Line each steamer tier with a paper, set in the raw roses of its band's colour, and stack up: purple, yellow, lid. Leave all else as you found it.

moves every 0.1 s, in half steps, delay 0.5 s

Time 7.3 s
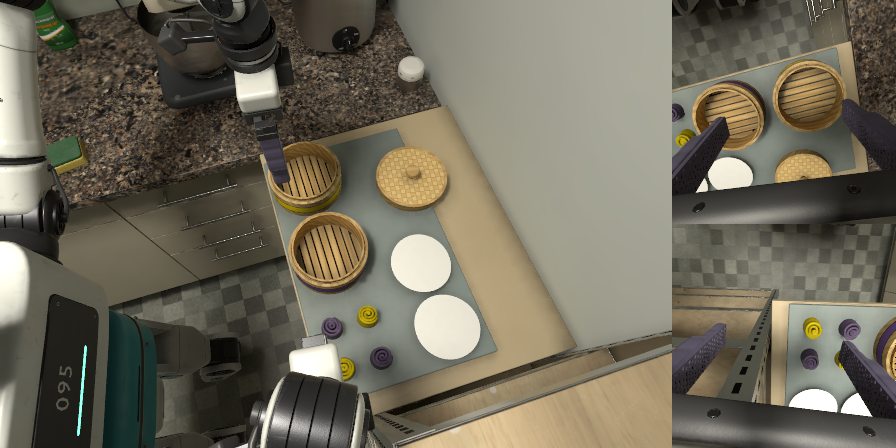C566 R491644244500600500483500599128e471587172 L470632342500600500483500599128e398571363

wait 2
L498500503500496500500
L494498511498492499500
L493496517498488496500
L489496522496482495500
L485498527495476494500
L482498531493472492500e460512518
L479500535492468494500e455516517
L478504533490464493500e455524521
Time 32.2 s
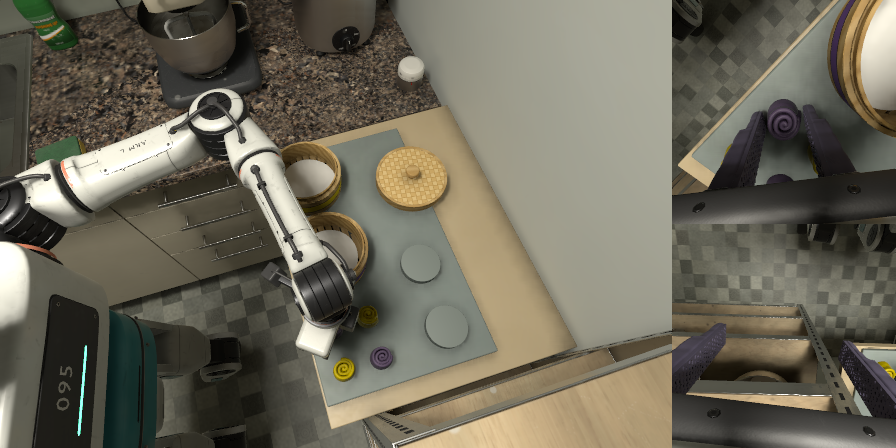C566 R480644197500600500483500599128e451598131 L490686278500600500535500594043e452621343

hold
L500482500
L500462503
L503438517500504500500
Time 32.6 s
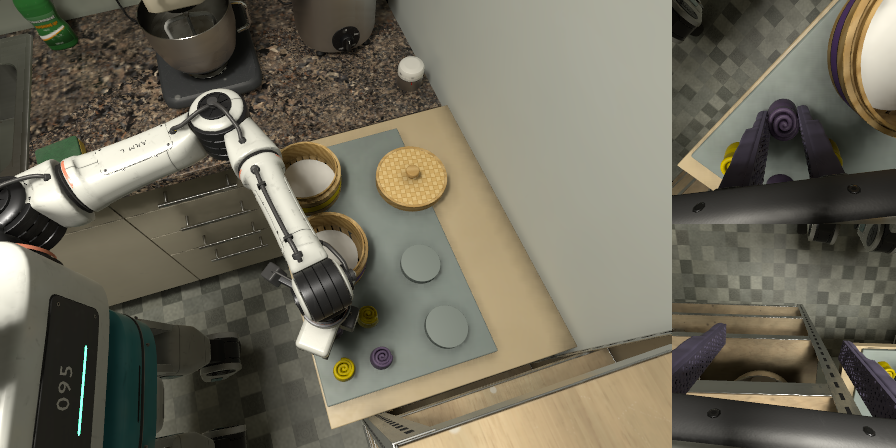C566 R480644197500600500483500599128e451598131 L490686278500600500535500594032e452621343

L505424536499510502500e487456518
L510432564500516500500e477464535
L513450587500522500500e468480546
L516470599502524501500
L515482598502522501500
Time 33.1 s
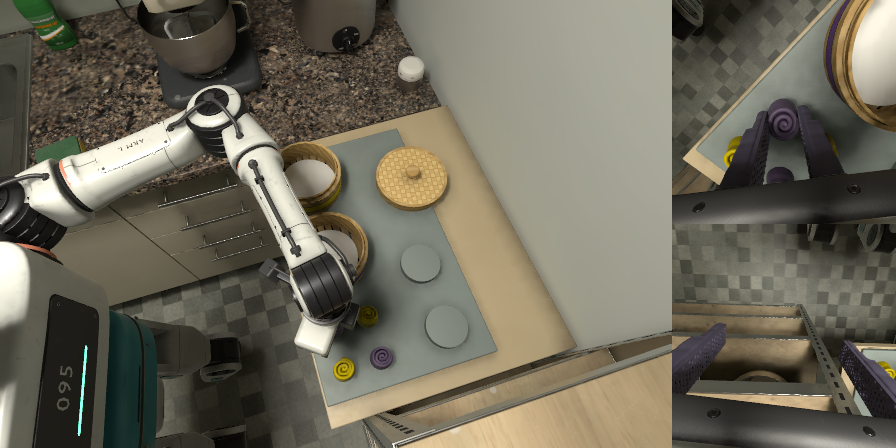C566 R480644197500600500483500599128e451598131 L490680279500600500535500594031e452619343

L513490577500518500500
L508494550500512500500
L503498522
L501500506
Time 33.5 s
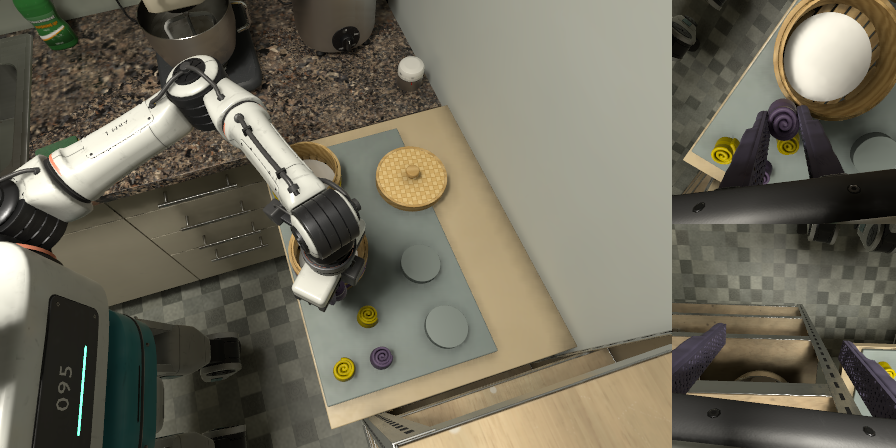C566 R480644197500600500483500599128e451598131 L492667295500600500548500588031e446612351

hold
L500500500
L500504500
L500528500
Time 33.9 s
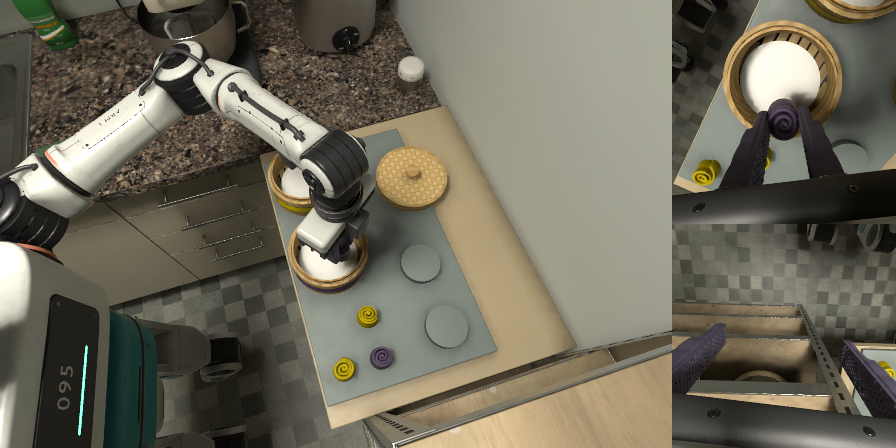C566 R480644197500600500483500599128e451598131 L494665309500600499558501582031e440613359

L497554500501500498500
L497566500
L500562500
L500546500e496512505
L500526500500500500514e499502502
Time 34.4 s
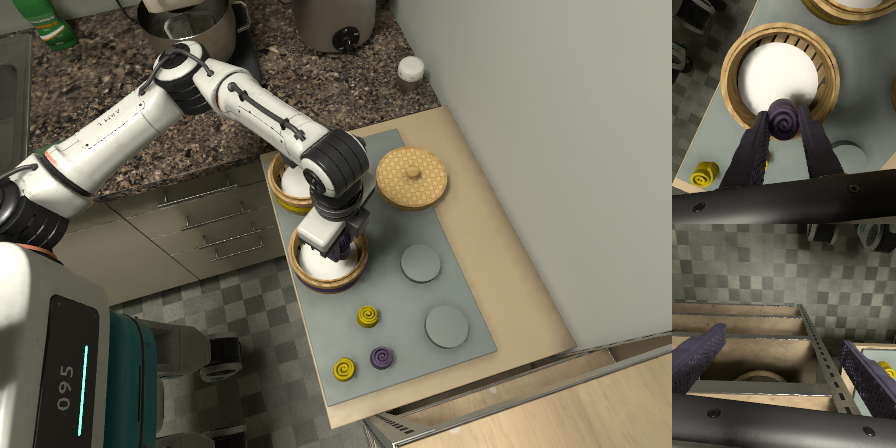C566 R480644197500600500483500599128e451598131 L494666309500600500558500582031e440613359

L500510500e499504502
hold
hold
hold
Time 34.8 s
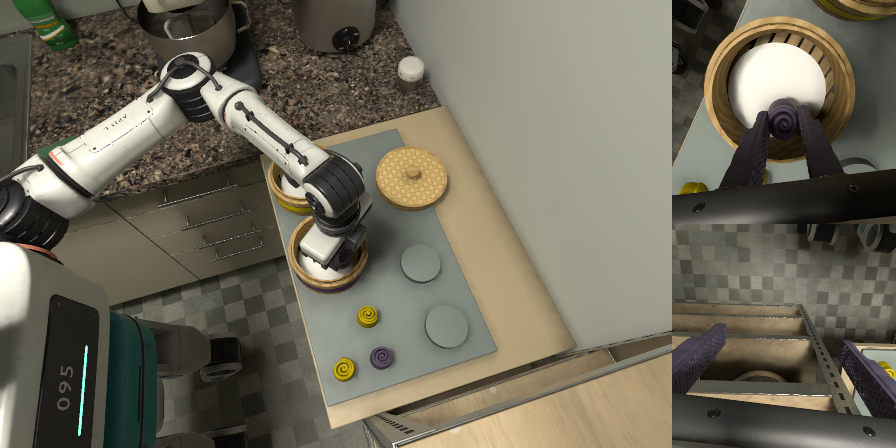C566 R480644197500600500483500599128e451598131 L494679310500600501558500582031e439619360

hold
hold
hold
L500486500
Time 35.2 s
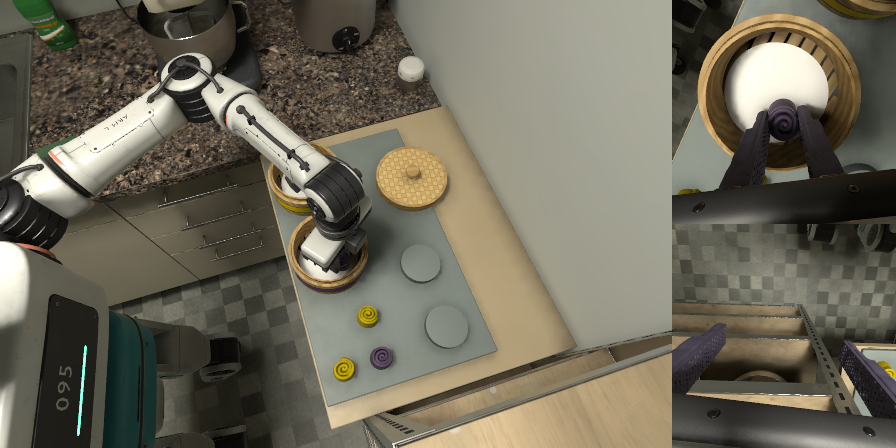C566 R480644197500600500483500599128e451598131 L494681310500600500558500582035e439620361

L501468498
L502444494500502500500
L505432486498506499500
L513446465495512496500
L523472442494520495508
L530496423492528494500
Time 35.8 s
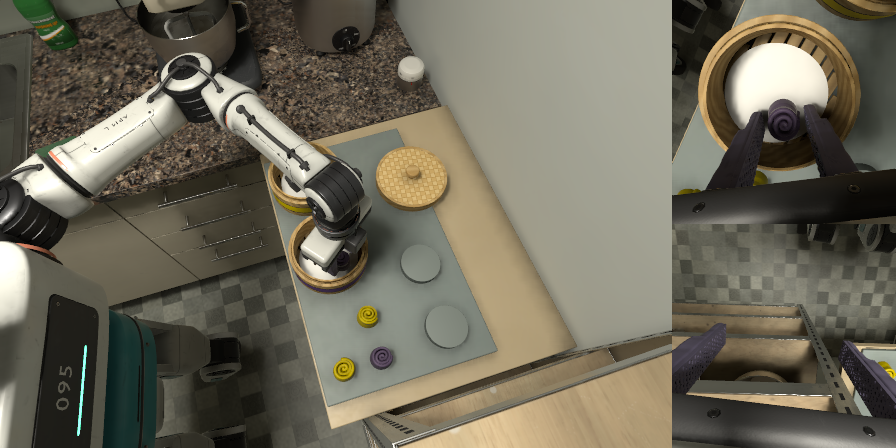C566 R480644197500600500483500599128e451598131 L494680310500600501558500582045e439619360

L535512409490532493500e536506452
L536518405489532492500e535508449
L536518405490532490500e530508450
L533516408490532490500
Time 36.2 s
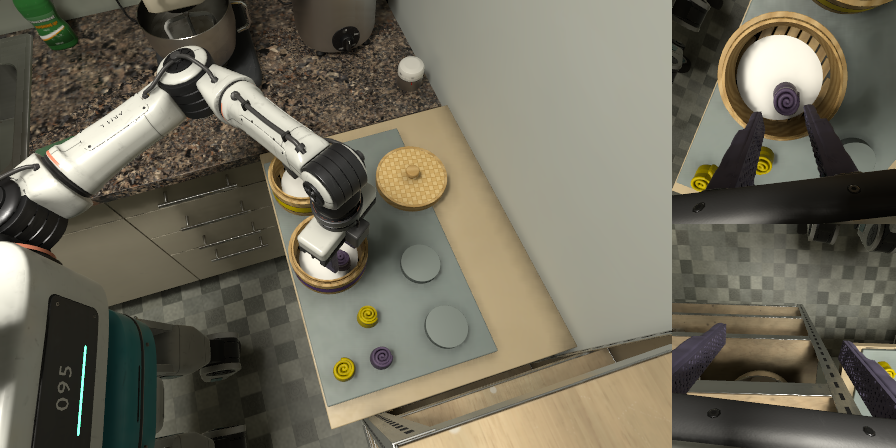C566 R480644197500600500483500599128e451598131 L495668306502600499562500579045e441614358

L530514415489530492500
L524510438492522494500
L516508462494514495500
L507504483
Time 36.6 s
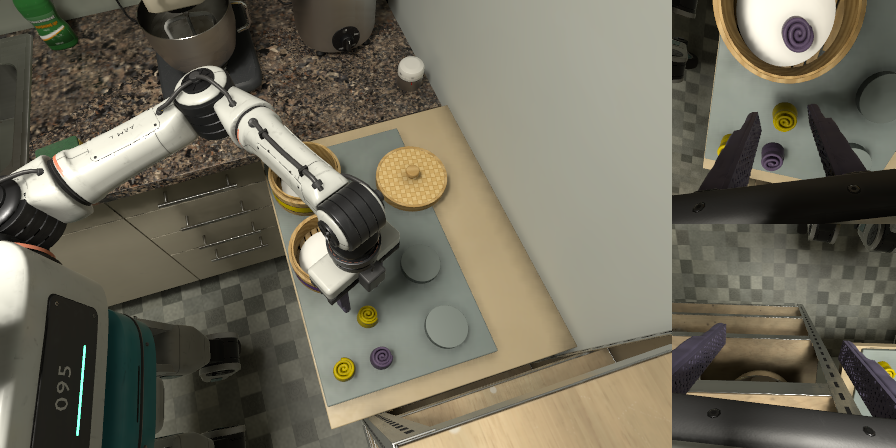C566 R480644197500600500483500599128e451597131 L503669287505599491578502563053e449615347

hold
L500500500
hold
L500502500
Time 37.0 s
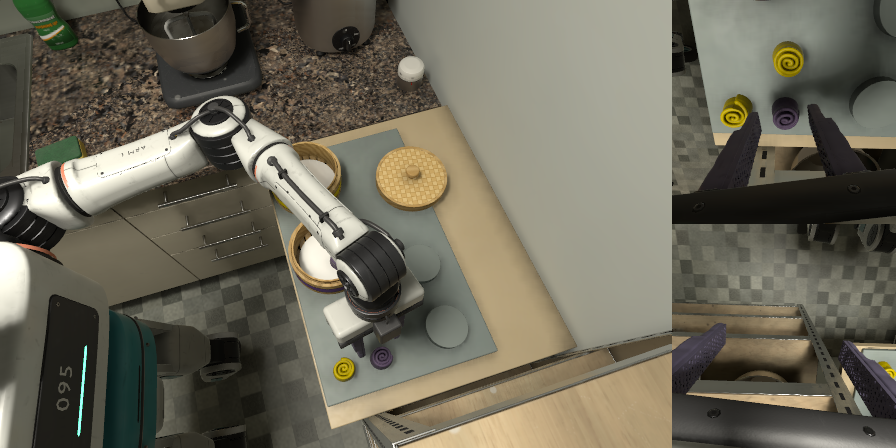C566 R480644197500600500483500599128e451598131 L509672269508598483590501544053e455618336

L502520497
L505538494501500498500
L506546492
L504546491500500500491
L502536494
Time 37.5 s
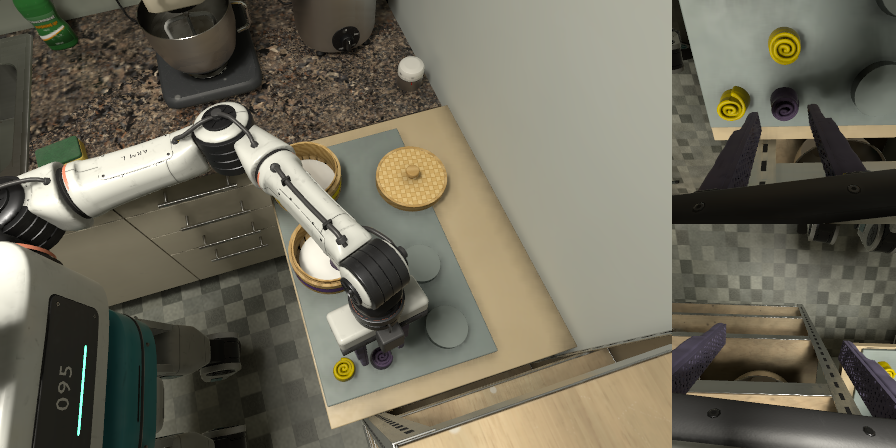C566 R480644197500600500483500599128e451598131 L510673267508598481591500542053e456619335

L502522497
L501510498
hold
hold
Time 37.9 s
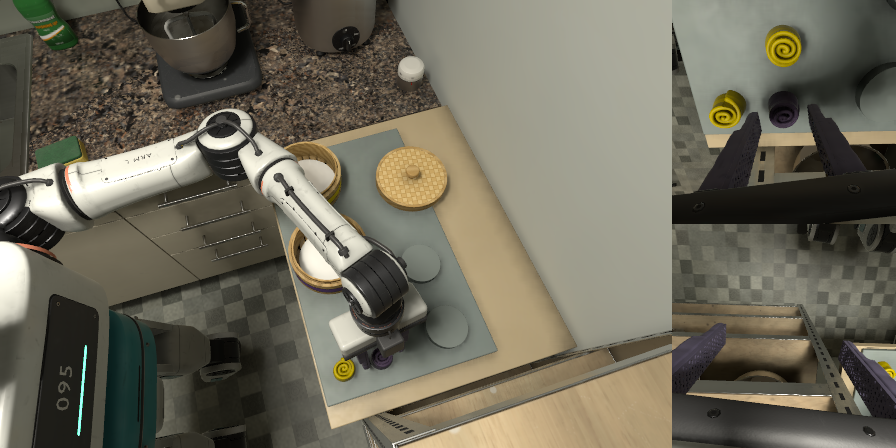C566 R480644197500600500483500599128e451598131 L511680266509598482591499542053e456622334

L500498500500500500488
hold
L500500500
hold
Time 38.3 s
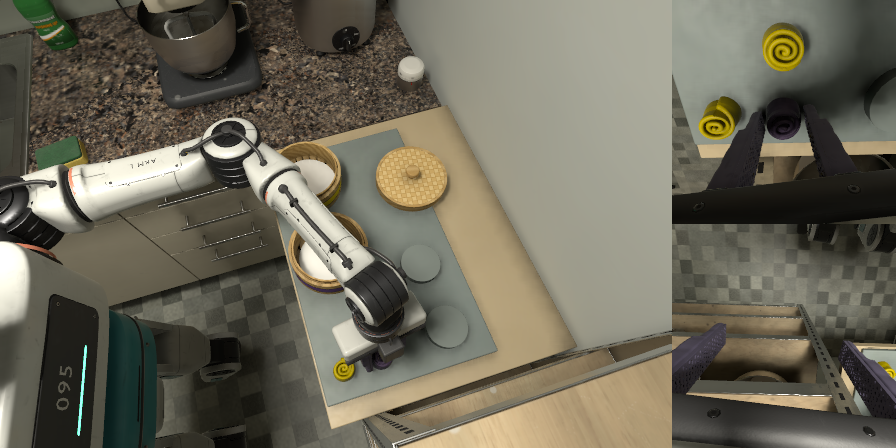C566 R480644197500600500483500599128e451598131 L512685265509598482591500542044e456625333

hold
L500486500
L499468502
Re500500500 L494448511500496500500e496468512
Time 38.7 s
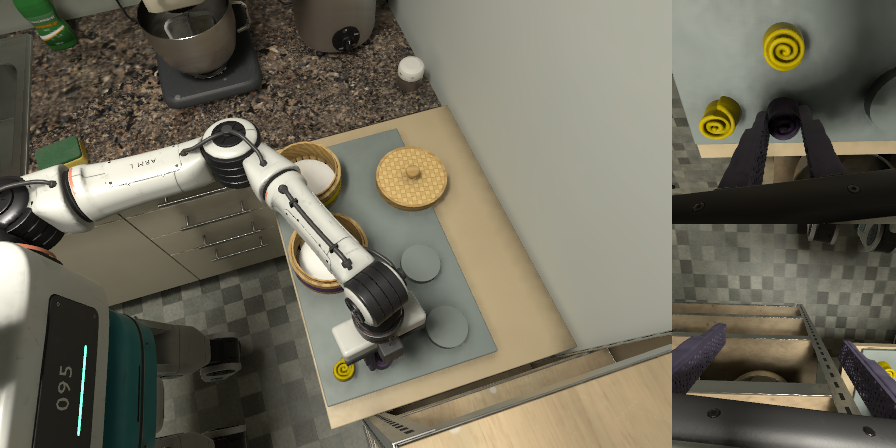C566 R480644197500600500483500599128e451598131 L512685265509598482591500542033e456625333

L488436523500492500500e491462523
L477438545500486500500e481468546
L466448562500480500500
L460462578500476500500
L455480584499476502500
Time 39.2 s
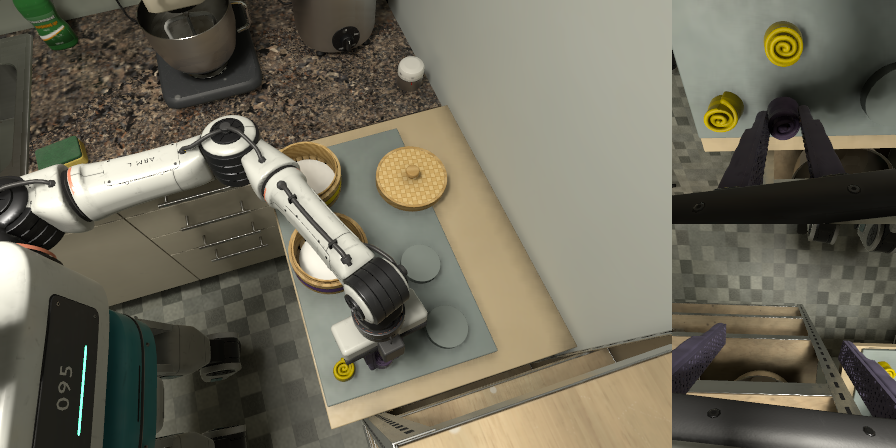C566 R480644197500600500483500599128e451598131 L511681265509598482591500542033e456624333

L455488588499476502500
L453494590502476501500e438496574
L452494589502476501500
L452494589500476503500
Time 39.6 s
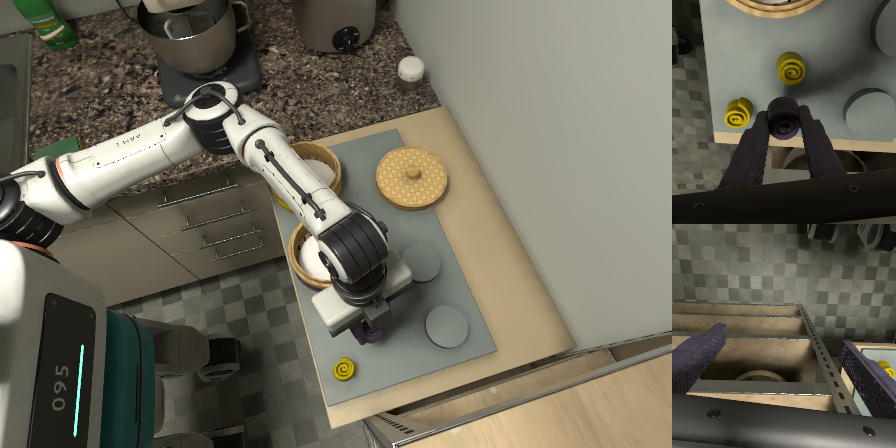C566 R480644197500600500483500599128e451597131 L506668276512598483585499553033e452617343

L456492587499476502500
L457498578499478502500
L468498556502484501500
L481498536502490501500
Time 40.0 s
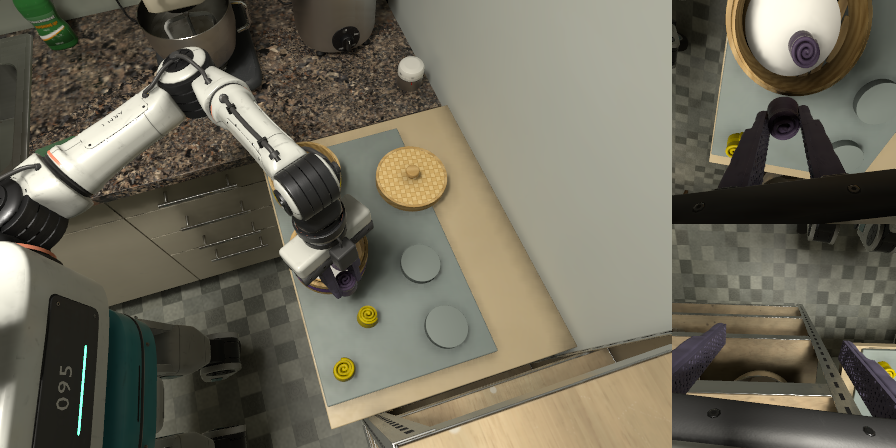C566 R480645197500600500483500599128e451598131 L495666296515598485573499568033e440616360

L493498517
hold
hold
hold
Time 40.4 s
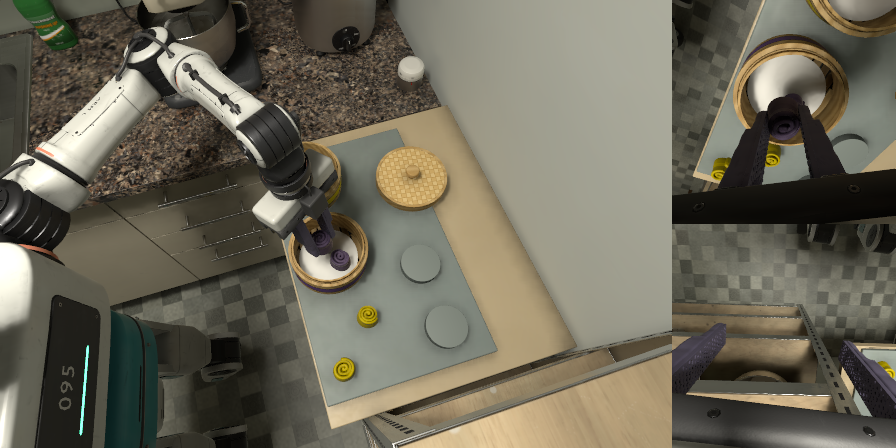C566 R480644198500600500483500599128e451599132 L485664313518598487560500580033e424618373

L502528501
L502556501500500503500
L500568500
L500562500
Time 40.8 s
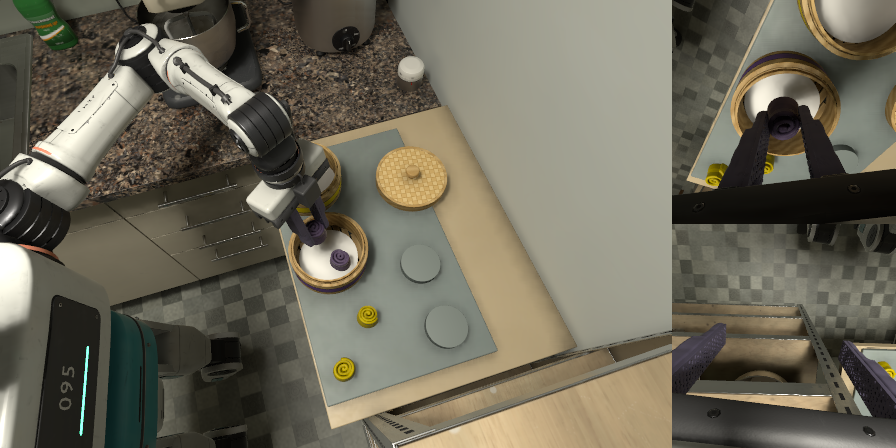C566 R480644197500600500483500599128e451599132 L483664316518598488558500582033e420618375

L500546500
L500526500500500497513
L500512500
L500502500500500500500
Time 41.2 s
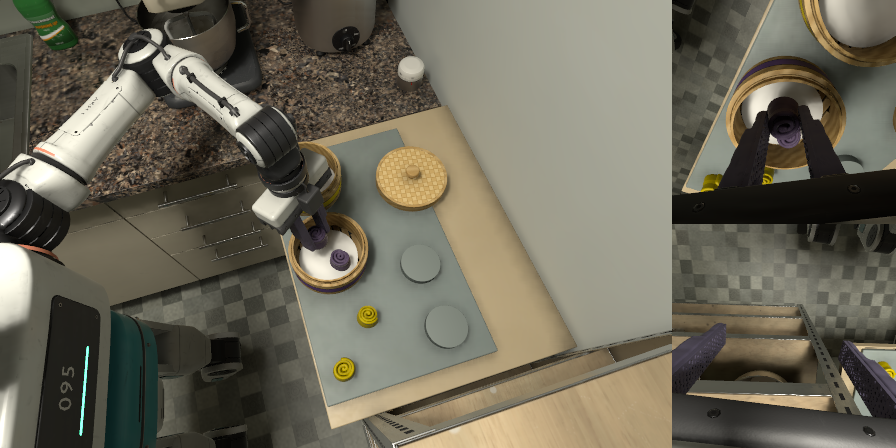C566 R480644197500600500483500599128e451599132 L484672317516598488558500582033e420620375

hold
hold
hold
hold
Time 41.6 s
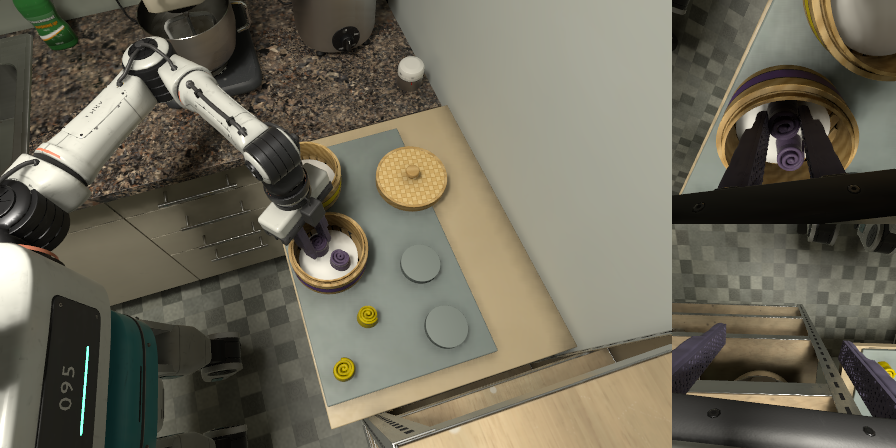C566 R480644197500600500483500599128e451599132 L484681316517598488558500582033e419624376

hold
L500488500
L500472500
L502450497
L506436492
L515440476e527470483
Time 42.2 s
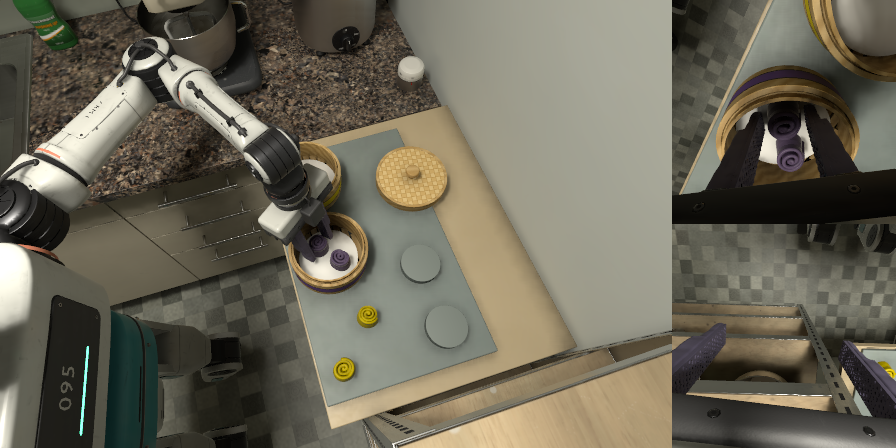C566 R480644197500600500483500599128e451599132 L484681316517598488558500582046e419625376

L525456459500500500508
L538476439
L547494426
L551508421
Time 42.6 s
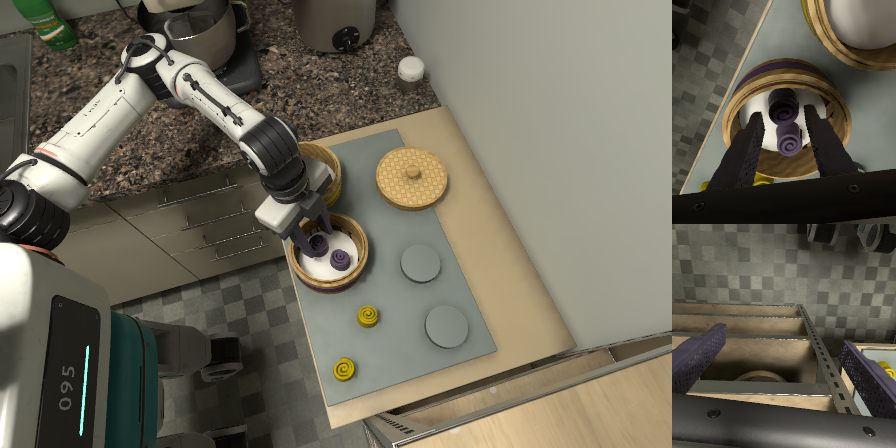C566 R480644197500600500483500599128e451599132 L484673316517598488558500582046e419622376

L548518421
L542526429
L537532440
L526528457e526502465
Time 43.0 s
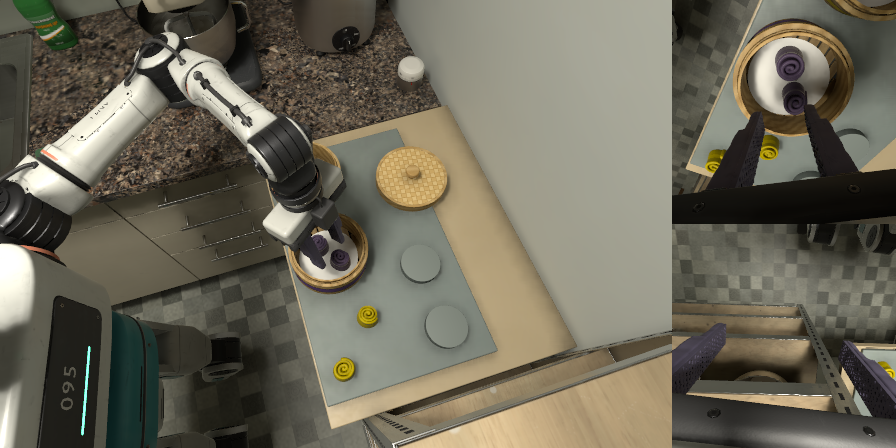C566 R480644197500600500483500599128e451599132 L491665306517598488558500582046e429617369

L517520473e515502479
L508508489
L502502497
hold
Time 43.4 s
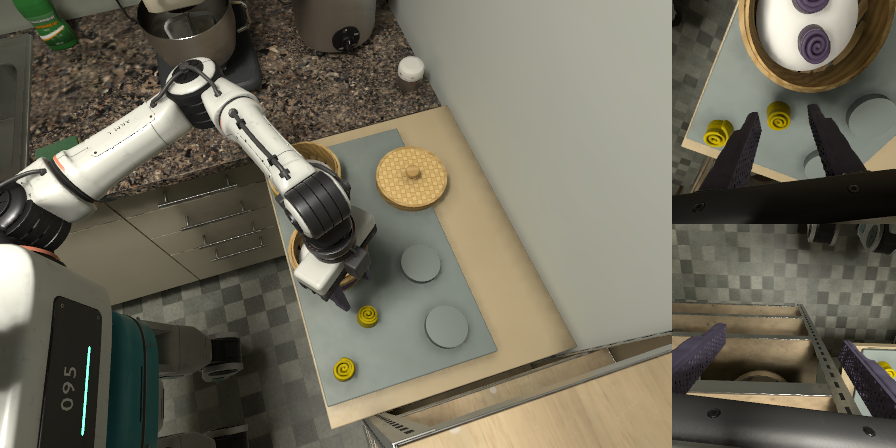C566 R480644197500600500483500599128e451599132 L501669289516598488558500582054e443618356

hold
hold
hold
L501520498
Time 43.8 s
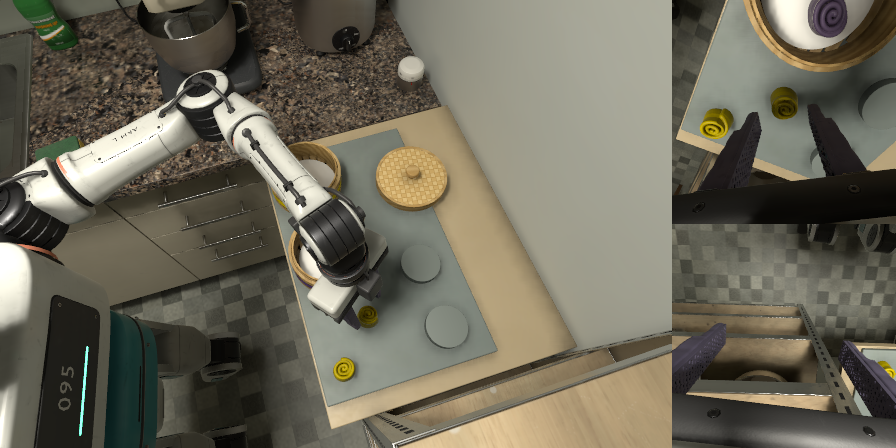C566 R480644197500600500483500599128e451598132 L504673284517598488558500582054e447619350

L504540498500498500500
L505550496
L509546494500500500489
L506536495
L504522498
L501510498
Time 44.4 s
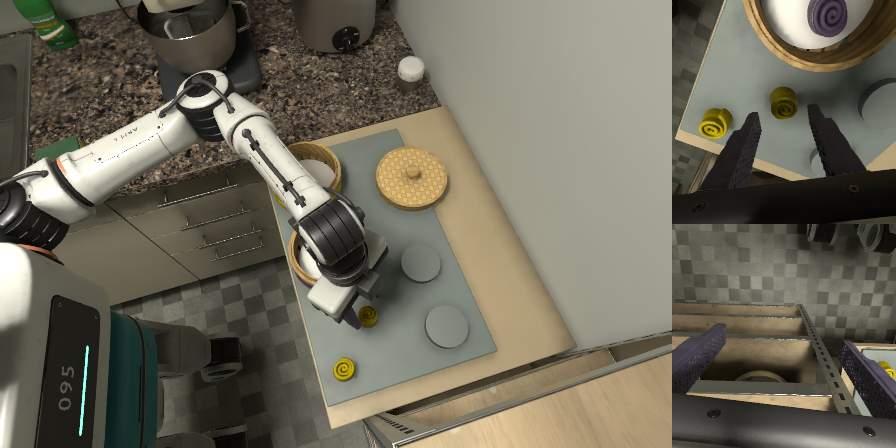C566 R480644197500600500483500599128e451598132 L505674284517598488558500582054e447620351

hold
hold
L500500500500500500488
hold
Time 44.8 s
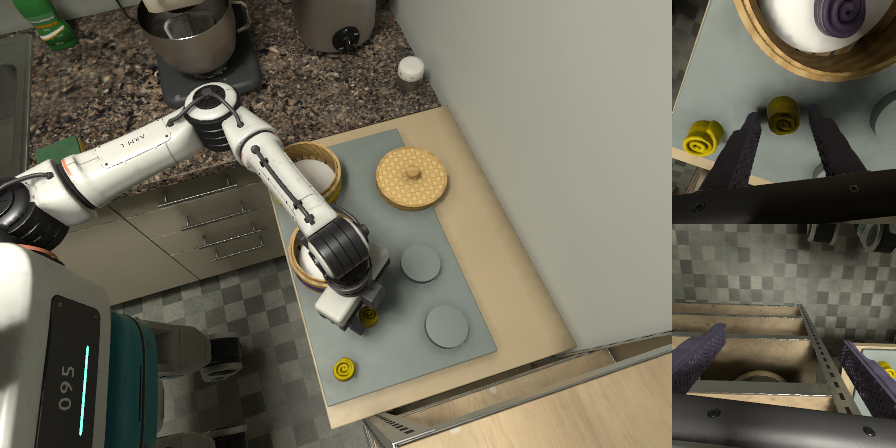C566 R480644197500600500483500599128e451598132 L506684283517598488557500582048e448624350

hold
hold
L499484502
L498466503
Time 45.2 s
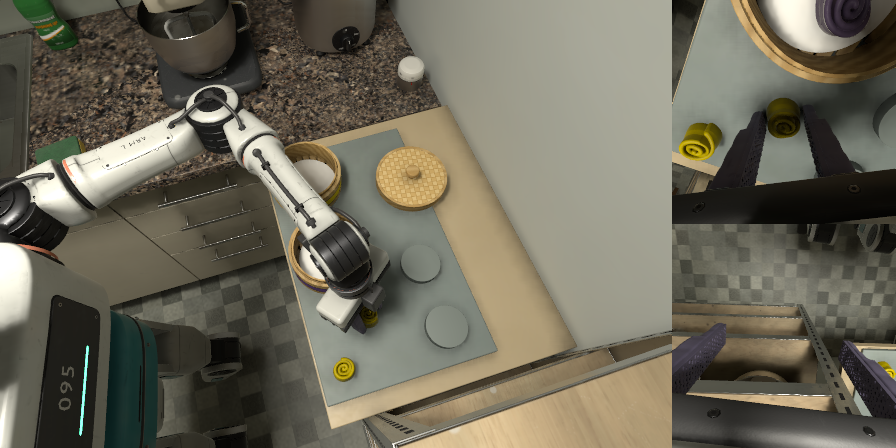C566 R480644197500600500483500599128e451598132 L506685283517598488557500582043e448625349

L495444514
L489432529e485462521
L481434553
L474446575
L470458587
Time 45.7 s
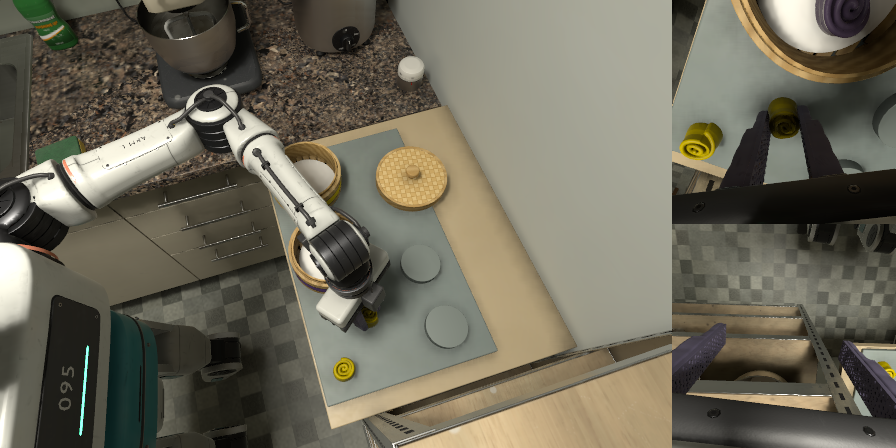C566 R480644197500600500483500599128e451598132 L506684283517598488557500582031e448625349

L467470595
L468476598
L466478599
L465480598e433496547
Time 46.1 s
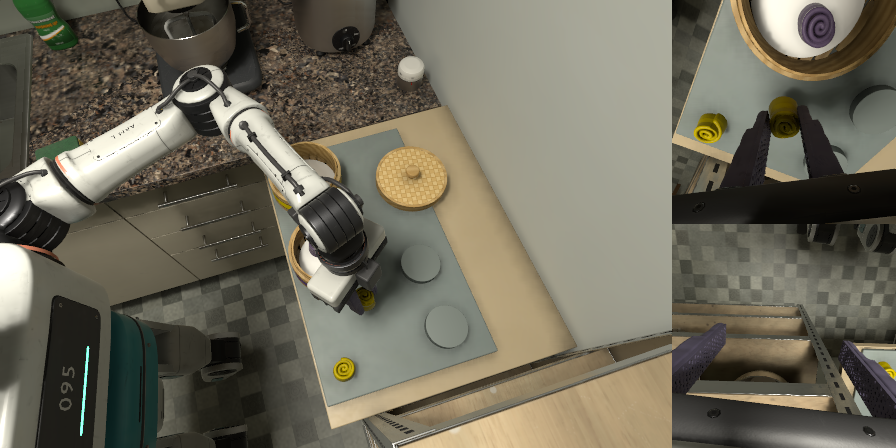C566 R480644197500600500483500599128e451599132 L504671290517598488557500582031e444618354

L466480599e432492542
L465486598
L467494595
L469512589
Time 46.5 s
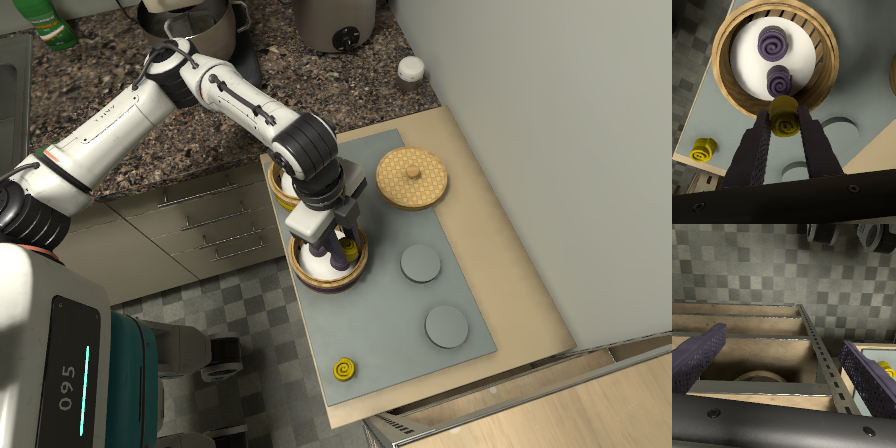C566 R480644197500600500483500599128e451599132 L497663310517598488557500582031e431617367

L472526581
L479528559
L488520536
L495510516
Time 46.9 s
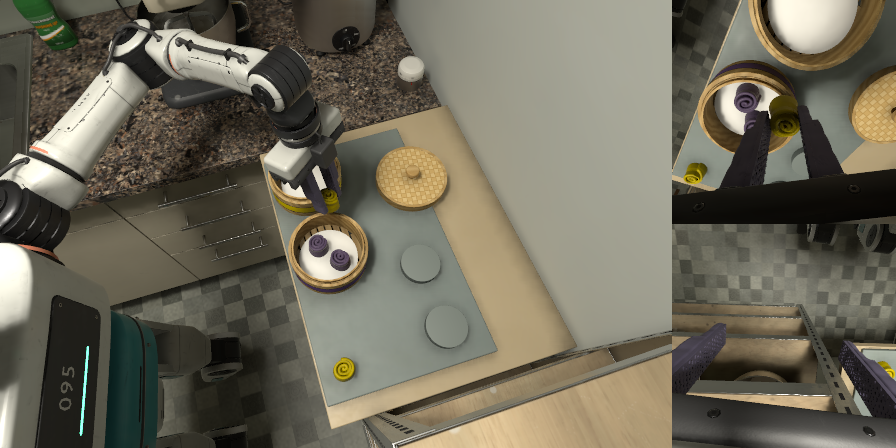C566 R480644197500600500483500599128e451599132 L488659332517598488557500582031e416617377

hold
L500500500
hold
L500504500
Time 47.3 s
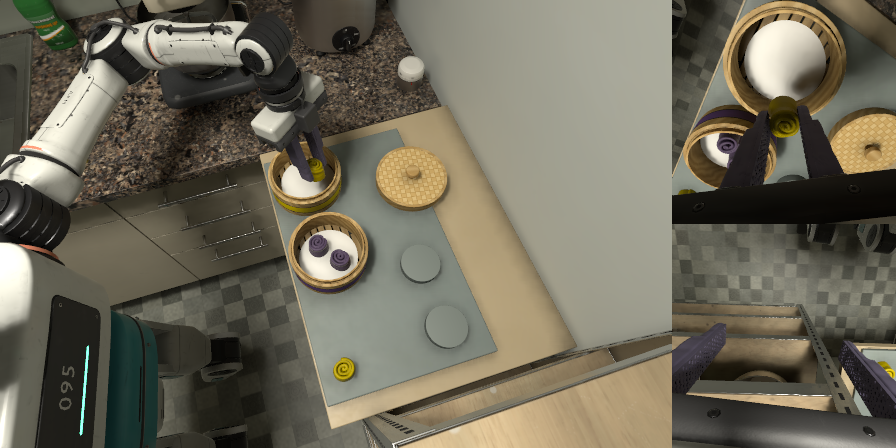C566 R480644198500600500483500599128e451599132 L482663349517598488557500582031e403620382

L501528498
L502554497
L502564497
L501562498
L500546500
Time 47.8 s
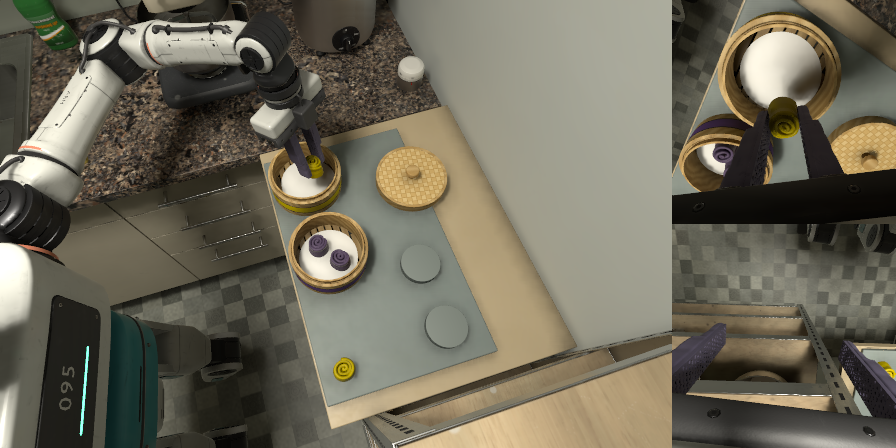C566 R480644197500600500483500599128e451599132 L482664351517598488557500582031e402620382

L500526500501500498515
L502510501
L500502500500500500500
hold
